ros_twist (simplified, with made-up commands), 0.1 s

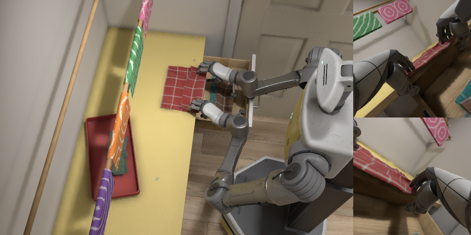R 515 -356 755, 60 -15 -79, 76 -19 62, 50, tips 13 18 134, 25 84 135, 6 84 135, -11 84 131. L 497 -167 755, 58 -20 -79, -74 26 -62, 50, tips 13 -18 134, 25 -84 135, 6 -84 135, -12 -84 131. Base. Camera 349 768 2441, 12 -46 -88, -97 -26 0

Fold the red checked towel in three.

right_twist: {linear: {x: 0.002, y: -0.003, z: 0.004}, angular: {x: 0.00, y: 0.00, z: 0.00}}
right_gripper: {position: 0.040}
right_thumb: {thumb_x: 0.000, thumb_y: 0.017, thumb_z: 0.000}
right_index: {index_x: 0.000, index_y: -0.020, index_z: 0.000}
right_middle: {middle_x: 0.000, middle_y: -0.015, middle_z: 0.000}
right_ring: {ring_x: 0.000, ring_y: -0.016, ring_z: 0.000}
left_twist: {linear: {x: -0.002, y: -0.009, z: 0.006}, angular: {x: 0.00, y: 0.00, z: 0.00}}
left_gripper: {position: 0.041}
left_thumb: {thumb_x: 0.005, thumb_y: -0.009, thumb_z: 0.000}
left_index: {index_x: 0.000, index_y: 0.015, index_z: 0.000}
left_middle: {middle_x: 0.000, middle_y: 0.017, middle_z: 0.000}
left_ring: {ring_x: 0.000, ring_y: 0.015, ring_z: 0.000}
cmd_vel: {linear: {x: 0.000, y: 0.000}, angular: {z: 0.00}}
